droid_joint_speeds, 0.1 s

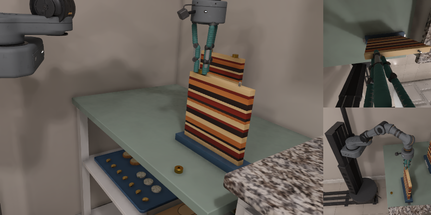R joints -17 36 46 60 -26 88 -103, 649 -106 263, 0 0 -100, 85 -53 0, 23. Torso joints 839. Base. Camera 312 -924 442, 24 91 -34, 97 -23 5

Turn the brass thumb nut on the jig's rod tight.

[-0.18, 0.22, 0.09, -0.18, -0.06, 0.12, 2.00, 0.83, 0.000, 0.000, 0.000, 0.00]
